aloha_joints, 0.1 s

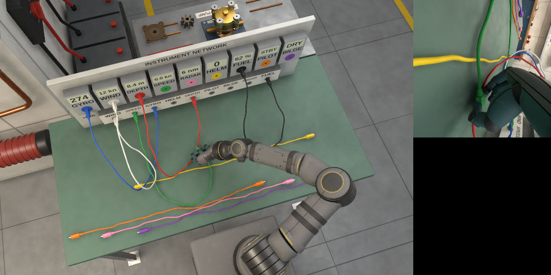R joints 71 69 68 122 -26 18 -133, 476 71 6, 70 18 -69, -35 93 -12, 3, tips 15 26 91, 15 48 91, 5 36 61. Torso joints 580. Base. Camera 71 149 1181, 35 -10 -93, -29 -96 -1
[1.239, 1.200, 1.181, 2.124, -0.449, 0.318, -2.319, 0.04, 0.015, 0.026, 0.091, 0.015, 0.048, 0.091, 0.005, 0.036, 0.061, 0.580, 0.000, 0.000, 0.000]

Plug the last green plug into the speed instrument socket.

[1.242, 1.195, 1.186, 2.126, -0.447, 0.320, -2.316, 0.00, 0.017, 0.046, 0.080, 0.019, 0.030, 0.079, 0.005, 0.036, 0.058, 0.580, 0.000, 0.000, 0.000]
